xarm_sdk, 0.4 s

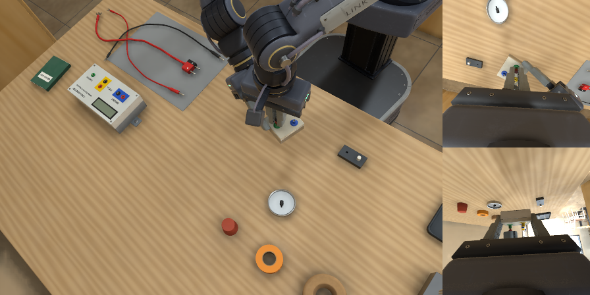R 541 189 886, 13 74 -66, -99 17 0, 60. L 560 206 917, 0 0 -100, 32 -95 0, 7. Camera 800 460 1519, -18 -43 -89, -73 66 -17
right.set_servo_cartesian([541.2, 189.3, 886.0, -179.8, 48.7, -99.5])
right.set_gripper_position(463)
left.set_servo_cartesian([559.7, 205.6, 916.6, 180.0, 0.1, 18.9])
left.set_gripper_position(52)

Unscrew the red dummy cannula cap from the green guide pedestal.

right.set_servo_cartesian([541.2, 189.1, 887.2, -179.8, 49.0, -99.5])
right.set_gripper_position(386)
left.set_servo_cartesian([559.9, 205.0, 916.8, 180.1, -0.4, 35.7])
left.set_gripper_position(0)
